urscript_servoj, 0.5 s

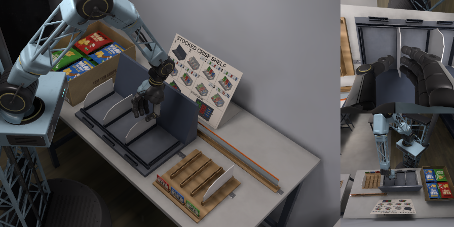R joints -2 36 21 120 -17 44 -99, 511 157 128, -26 -10 -96, -69 71 11, 16, tips 0 -21 176, 30 19 178, 0 19 178, -30 18 178. Torso joints 593. Base. Camera 671 -1133 1472, -3 70 -72, 100 4 0
servoj([-0.0389, 0.6220, 0.3629, 2.0962, -0.3052, 0.7697, -1.7339])
rq_move(228)
set_thumb([0.000, -0.021, 0.176])
set_index([0.030, 0.019, 0.178])
set_middle([0.000, 0.019, 0.178])
set_ring([-0.030, 0.018, 0.178])
set_torso([0.593])
set_base([0.000, 0.000, 0.0000])

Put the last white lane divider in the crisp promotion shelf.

servoj([0.1003, 0.6430, 0.3524, 1.9099, -0.3211, 0.9324, -1.9159])
rq_move(218)
set_thumb([0.000, -0.024, 0.176])
set_index([0.030, 0.022, 0.178])
set_middle([0.000, 0.022, 0.178])
set_ring([-0.030, 0.021, 0.178])
